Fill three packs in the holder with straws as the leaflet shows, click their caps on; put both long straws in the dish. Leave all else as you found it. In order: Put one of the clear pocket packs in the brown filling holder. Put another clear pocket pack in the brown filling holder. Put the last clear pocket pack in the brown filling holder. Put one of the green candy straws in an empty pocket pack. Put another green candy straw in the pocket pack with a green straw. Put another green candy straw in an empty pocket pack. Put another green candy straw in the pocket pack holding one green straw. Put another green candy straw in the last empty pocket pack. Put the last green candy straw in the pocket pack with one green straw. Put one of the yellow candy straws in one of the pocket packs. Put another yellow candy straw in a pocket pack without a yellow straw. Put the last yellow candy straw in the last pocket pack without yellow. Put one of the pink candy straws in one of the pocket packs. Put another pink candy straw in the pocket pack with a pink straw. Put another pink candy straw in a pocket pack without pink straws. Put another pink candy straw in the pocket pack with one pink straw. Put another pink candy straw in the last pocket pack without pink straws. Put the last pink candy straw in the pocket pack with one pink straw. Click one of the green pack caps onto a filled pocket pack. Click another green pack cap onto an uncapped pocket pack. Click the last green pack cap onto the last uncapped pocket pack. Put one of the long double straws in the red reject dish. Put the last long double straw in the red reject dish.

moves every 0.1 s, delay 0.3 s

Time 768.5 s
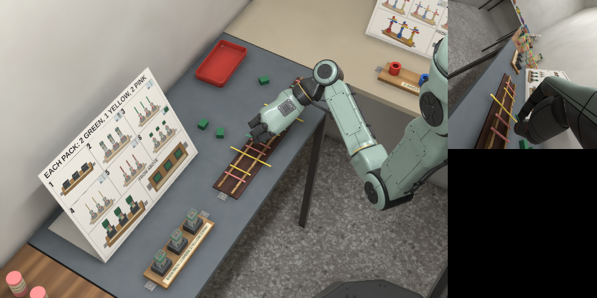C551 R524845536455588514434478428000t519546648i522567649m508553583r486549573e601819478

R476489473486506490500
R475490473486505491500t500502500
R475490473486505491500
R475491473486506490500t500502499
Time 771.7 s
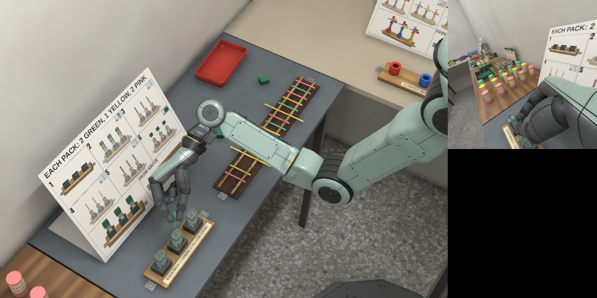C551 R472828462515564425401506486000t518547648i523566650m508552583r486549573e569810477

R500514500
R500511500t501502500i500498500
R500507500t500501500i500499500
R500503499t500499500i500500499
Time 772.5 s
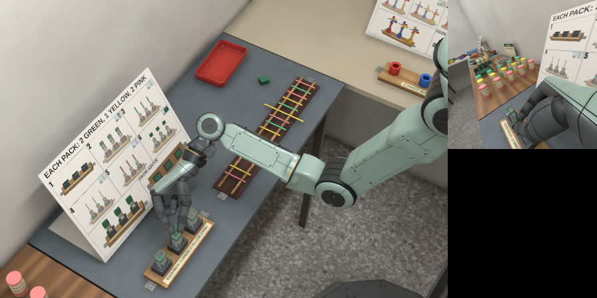C551 R472838461515564425401506486000t518546649i522567649m508552583r486549573e571812475

Rt501496500i500503500m500500502r500500502
Ri499502500m500500503r500499504
Ri499502500r500499505
Rm500500503
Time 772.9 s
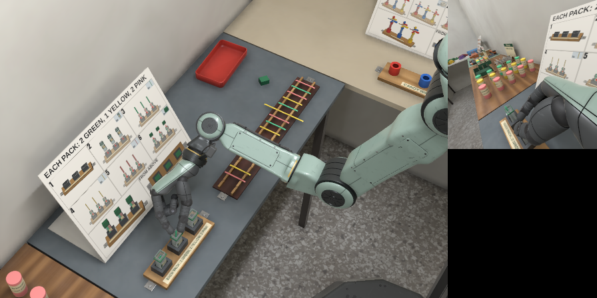C551 R472838461514564425401506486000t518544648i522569650m508552583r486549573e571811475

Rm500500503r500500502
R501499500
R502493501m500500502r500500501
R504488504502499501500t501501500
R511490515506497504500i500499500
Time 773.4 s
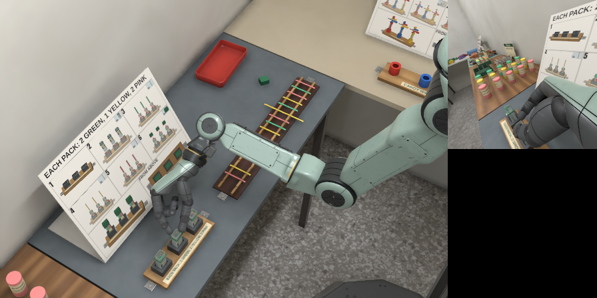C551 R472837461514564425401506486001t519541648i521571650m508552587r487548579e571811475

R519494526510495507500t500503499i500497499m500500498r500500498
R524496533512494509500t500501500i500498500m500500501r500500501
R526497535513493510500t500502500i500499500m499500500r500500499
R527498535514492510500t500502500i500499500m500500498r500500498
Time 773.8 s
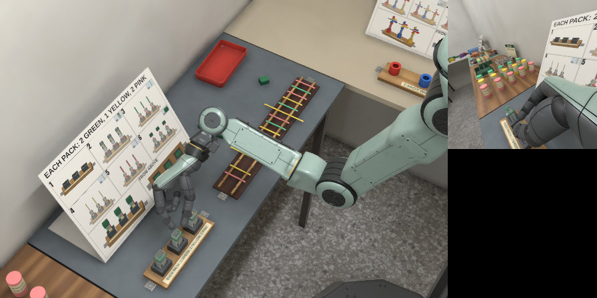C551 R475834464514568428401503484001t520542648i521571650m508552589r487548580e572812476

R527498535515492510500t500499500i500501500m500500501r500500501
R527499536514493510500t500501500i500499500m500500501r500500501
R527501536514493510500t500498501i500501501r500500502
R528503536514493509500
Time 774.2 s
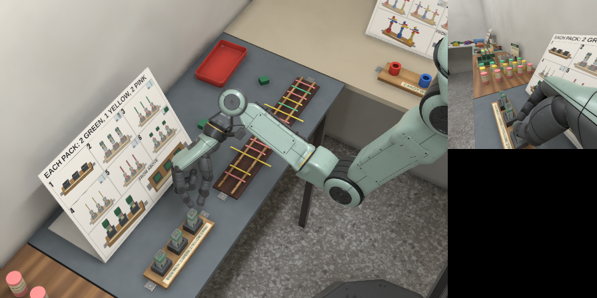C551 R487833482508584446404491473000t520545648i522569650m508552588r487548578e580814479

R528503537515493509500t500499500
R528504536515492510500
R527506535514492510500
R527506536514493509500
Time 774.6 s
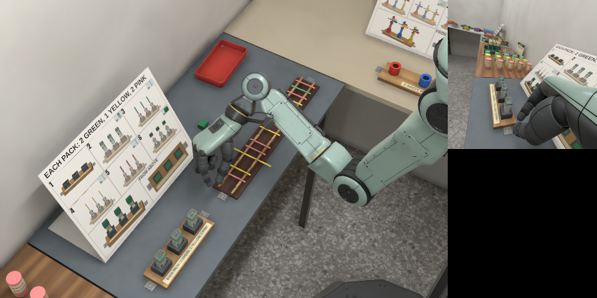C551 R497834496499593464409484463000t519543649i522570650m508552589r487548580e585815480

R528506536514493509500
R528507536515493510500
R527507535515493510500
R527509535515493509500
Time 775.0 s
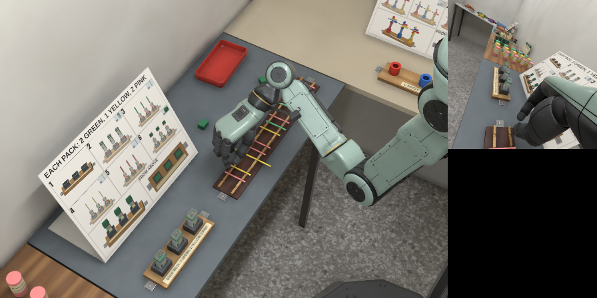C551 R511837515485598486417480448000t520543648i522570651m508552589r487548580e593817481

R528511536514493509500
R528512536514493510500
R527512535515493510500
R527513535515494509500
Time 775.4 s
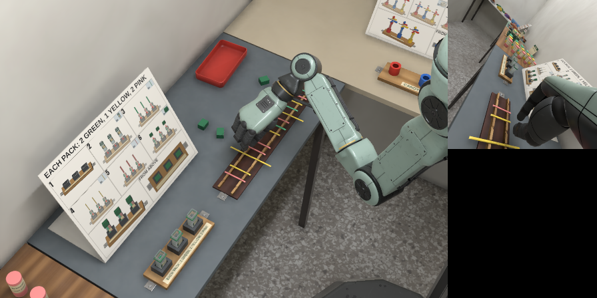C551 R521839530472596503425480437000t520543648i522570651m508552589r487548580e597817481

R526513535514494509500
R525513533514494509500
R522513529512495508500
R516511520508496505500
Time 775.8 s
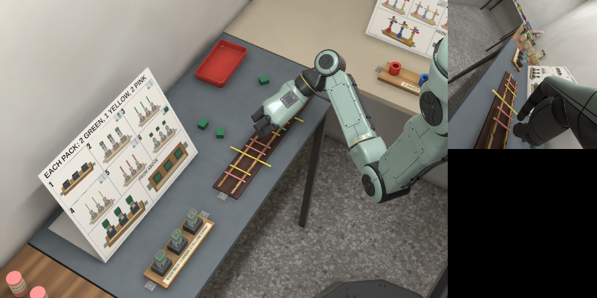C551 R532844546456588519435484425000t520543648i522570651m508552589r487548580e602818483

R508509511505498502500
R503505504
R501502500
hold
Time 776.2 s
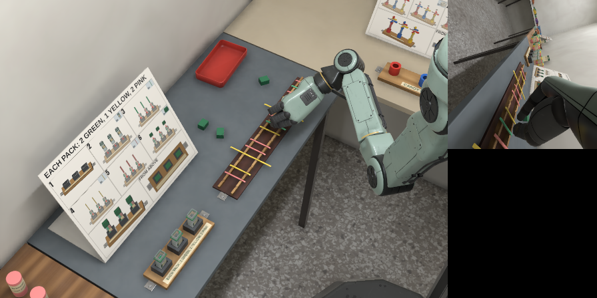C551 R541849559443577529444489418000t519543648i522570651m508552589r487548580e605817487

hold
R499505500
R499510500
R500512500
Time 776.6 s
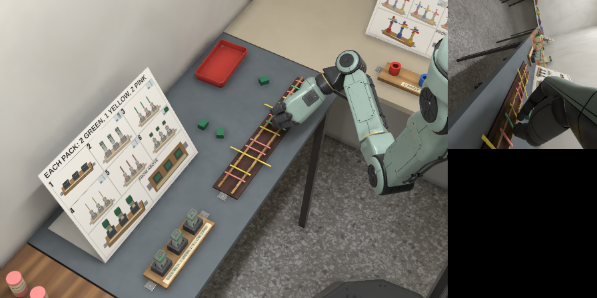C551 R542851560443577530444491418000t519543648i522570651m508552589r487548580e605817487

R500510500t500501500i500498500
R500506500t500502500i500496499r500500499
R500503500t500504499i500495498m500500497r500500497
Ri501496499m500500496r500500496
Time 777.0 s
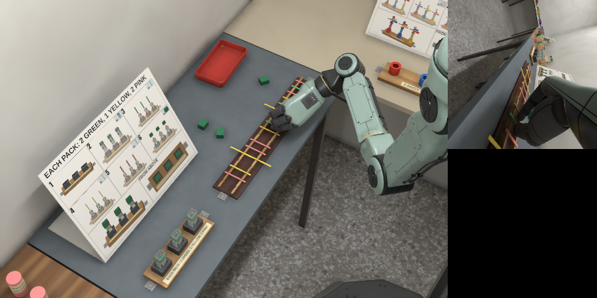C551 R542854560443577530444491418000t519543648i522570651m508552589r487548580e605817486

Rt501500500i500501500m500500501r500500501
Rt501502500i500498500m500500501r500500501
Rm500500499r500501499
Rm500500496r500500497
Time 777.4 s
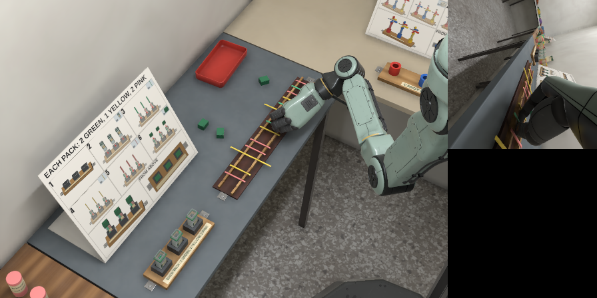C551 R542856560443577530444491418000t518545648i522566649m508552587r487548577e605817486

Rt502503499i501497499r500500497
Rm500500497r500500497
Rr500501498
hold
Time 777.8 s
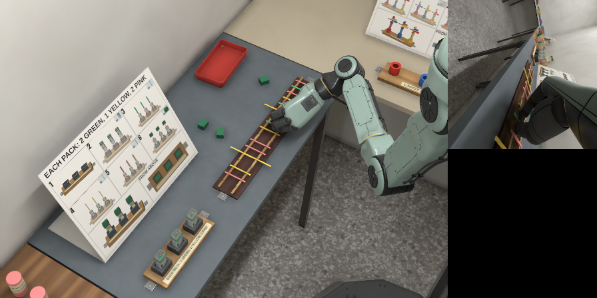C551 R542856560443577530444491418000t518545648i522566650m508552586r487549576e605817486

hold
R501494501498500501500
R501488501496500502500
R500485501496500503500
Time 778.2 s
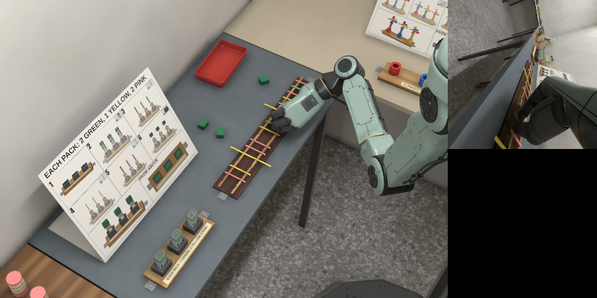C551 R542856560443577530444491418000t519546648i522566650m508552583r487550574e605817486

R500486500496500503500
R500491500
hold
hold
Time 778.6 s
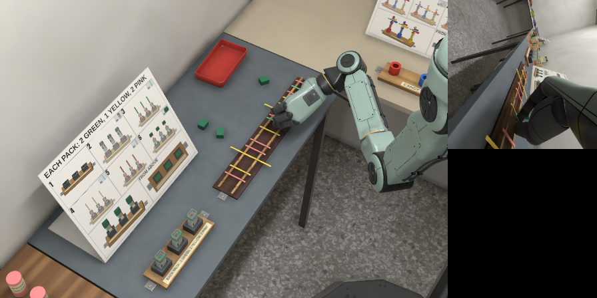C551 R542851560441576527444485418000t519546648i523566650m508552583r487550574e605816488

R496498496498500499500
R491495490496501497500
R484493481492503494500
R477491474489505492500
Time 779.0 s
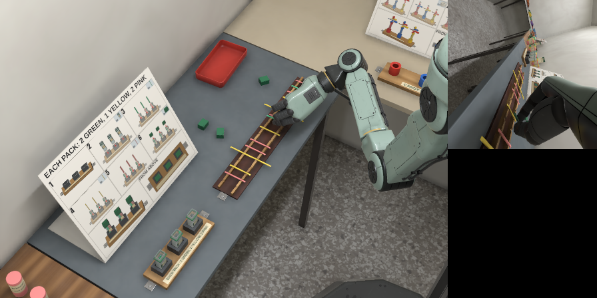C551 R542850560440576525444483419000t519546648i523566650m508552583r487550574e605816489

R472489469487506490500
R471488467486506489500
R471488467485506489500
R471488467485506490500
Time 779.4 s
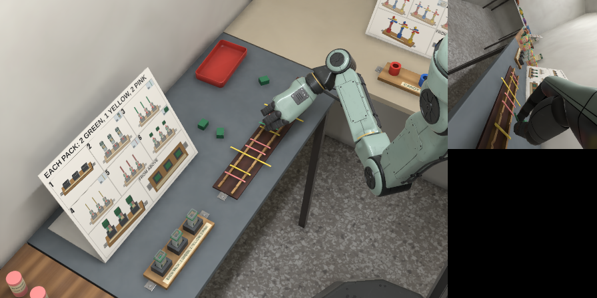C551 R534846550450585518438479425000t519546648i523566650m508552583r487550574e603817486

R470488467485506490500t500502500i500497499m500500499
R470489466485506490500
R470490466485506490500
R470490467485506490500
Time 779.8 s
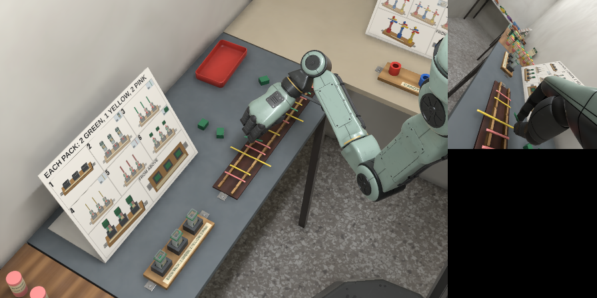C551 R522842535467594502427475436000t519546648i523565650m508552583r487550574e598817484

R470491467485506490500
R471491467485506490500
R471491467485506490500
R470492467486507490500
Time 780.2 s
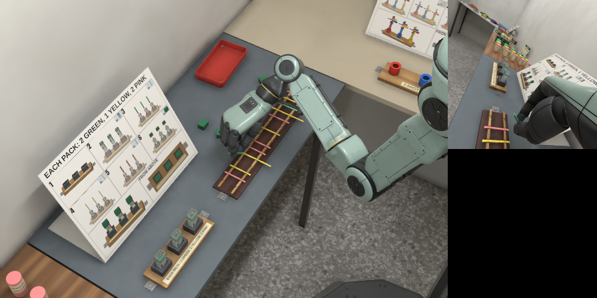C551 R509837519482597483417476449000t519545649i522565650m508552582r487550574e592816483

R470492467486507490500
R471493467485506489500
R471493468485506490500
R471493468485507490500
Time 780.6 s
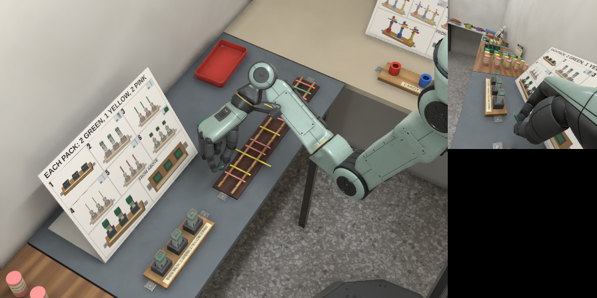C551 R496833503496593463409481463000t519545649i522565650m508552582r487550574e584814484

R471494467485507490500
R471495467486507490500
R472495469487507490500
R476495472487506491500
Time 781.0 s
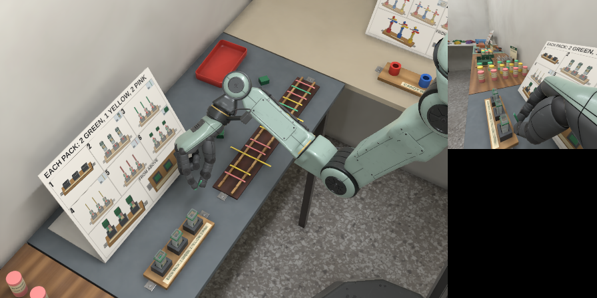C551 R484830488507582443404490475000t519545649i522565650m508552582r487550574e576812483

R482497479490504494500
R489498487494503497500
R495499495
hold
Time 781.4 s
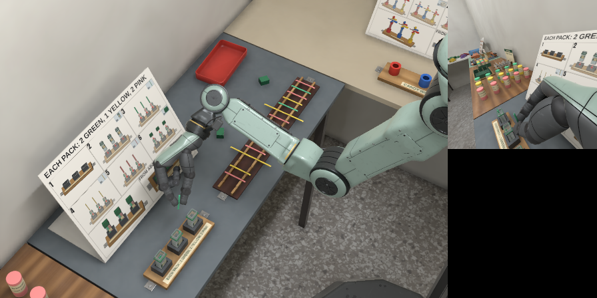C551 R473827474513567427401501484000t519545649i522565650m508552582r487550574e569809482

R500500500
hold
R500500498
R501500494
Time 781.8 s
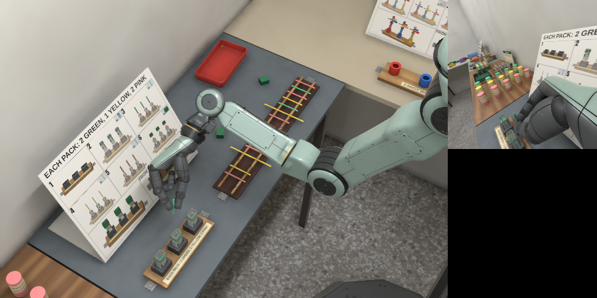C551 R471827471512565425401502486000t519545649i522565650m508552582r487550574e567808481

R503502489500500499500t499503499
R504503481499500498500
R503505477
R502509482
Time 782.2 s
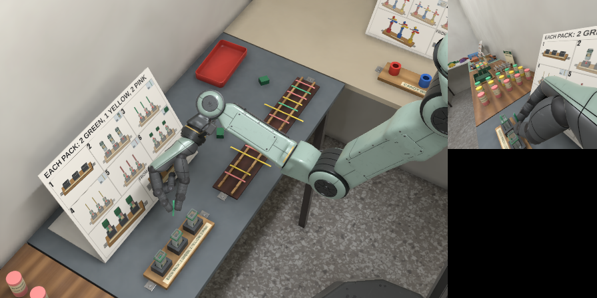C551 R471827469512565425401502486000t519545649i522565650m508552582r487550574e568809480

R502513491
R501515498
R500516500
R500514500
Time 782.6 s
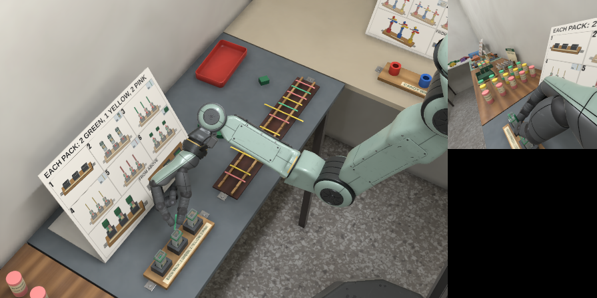C551 R472830461513564424401504486000t518546648i522565650m508552582r487550574e570811476

R500510500500500499500t501502499
R500506500t500501500i500499500
R500503499t500499500i500501500
R500501499
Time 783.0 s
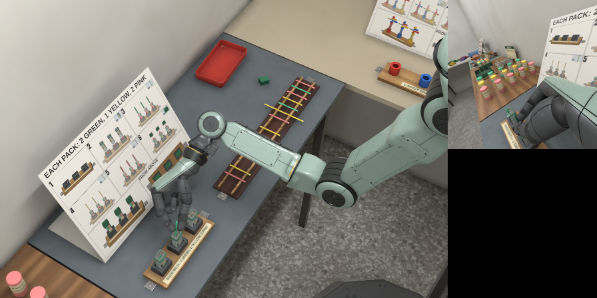C551 R472836461514564424401504486000t518546648i522565650m508552582r487550574e572812475

R500500501t500499500i500501500
Rt500499500i500502500
Rt500497500i499503500
Ri499503500m500500502r500500501
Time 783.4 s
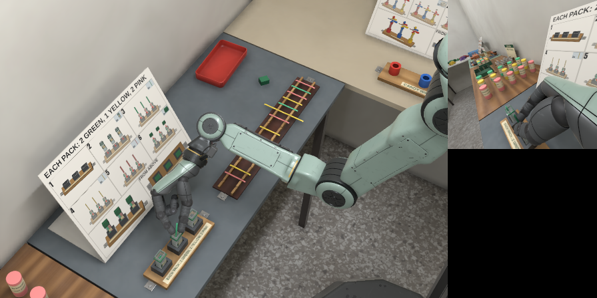C551 R472837461514564424401504486000t518544648i522566650m508552582r487550574e572812475

Rt501498500i499503500m500500503r500499504
Ri500503500r500499505
Rm500500503
Rt501499500m500500503r500500502
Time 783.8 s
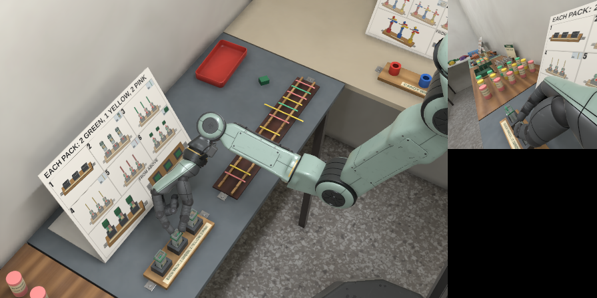C551 R472837461514564424401504486000t518542648i522569650m508552583r487549574e571812475

R500499500m500500503
R501493501501500501500m500500503r500500501
R504488505502500502500t500502500
R513490518506497504500t500501500i499501500
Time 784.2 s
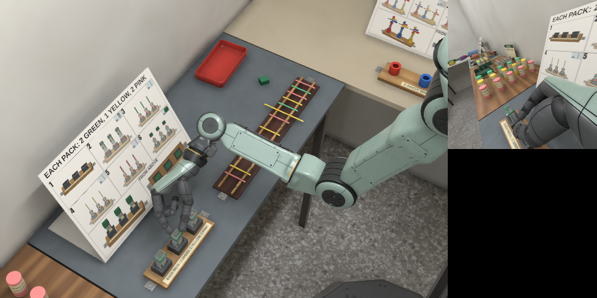C551 R472837461514564424401504486002t519541648i522571650m508552587r487549579e571812475

R522494531510495507500t501503499i500498499m500500498r500500499
R528496539512494509500t500501500i499501500m500501500r500500501
R530497541513493509500t500499501i500500501m500500501r500500501
R531498542514492509500t500502500i500499500m500500499r500500499
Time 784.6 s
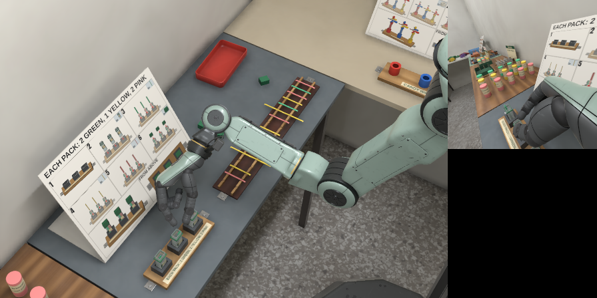C551 R478834469512571431402499482000t519542648i521571649m508552589r487549579e574812477

R531498542515492510500t500503499m500500496r500500496
R532499543515493510500t500501500i500498500m500500501r500499500
R532501543514493509500t500502500i500499500m500500501r500500501
R532503544514492509500i500499500m500500499r500501499
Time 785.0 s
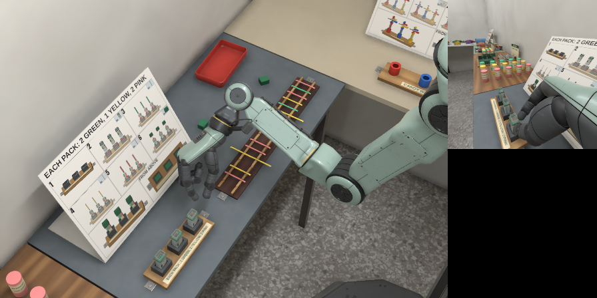C551 R489833486507584446404490473000t519543648i521570650m508553588r487549579e579814479

R532503543514492510500t500499500i500501500m500500501r500500501
R532504543515493510500i500500501
R532505543515493509500
R532506543515493509500
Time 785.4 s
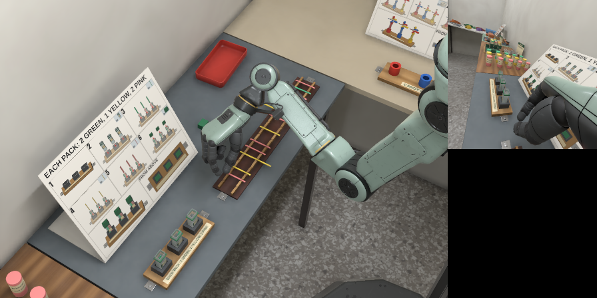C551 R503834505497594466410483460000t520546648i522569649m508553588r487549578e585815482

R532506543515493509500t500499500
R532507542514493509500
R532508542514493510500
R532509543515493510500
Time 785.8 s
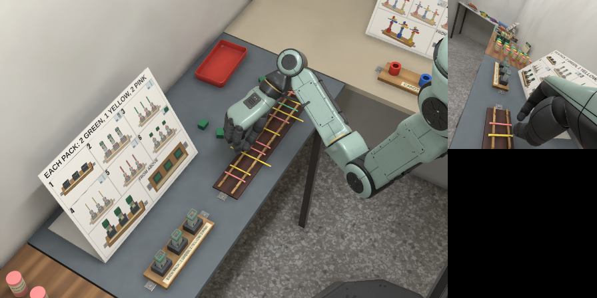C551 R516837525484598486417479448000t519543648i522569650m508553590r487548580e591815485

R532510543515493509500
R531511542515493509500
R531512542515493509500
R532513543515494510500
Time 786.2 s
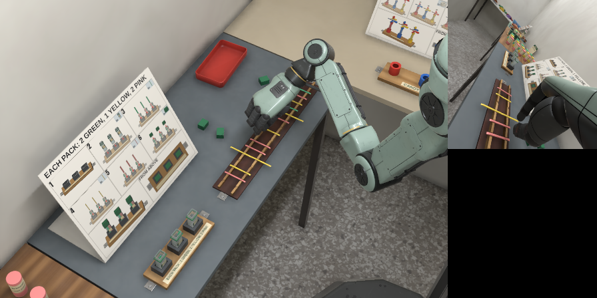C551 R530840545469595504427480435000t519543648i522569650m508553590r487548580e597815489

R531514542515494510500
R529513540514494509500
R526512535512495507500
R518511524509497504500
